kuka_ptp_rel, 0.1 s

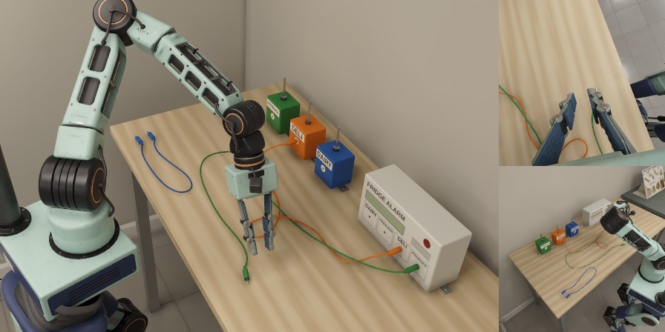R joints -42 50 -90 129 46 49 33, 319 -250 106, -9 -33 -94, -96 28 0, 27. Torso joints 339. Base. Camera -298 -935 1052, 51 60 -62, 77 -64 2

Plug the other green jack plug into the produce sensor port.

PTP_REL {A1 -0.75, A2 1.37, A3 0.04, A4 1.07, A5 0.81, A6 0.64, A7 3.22}
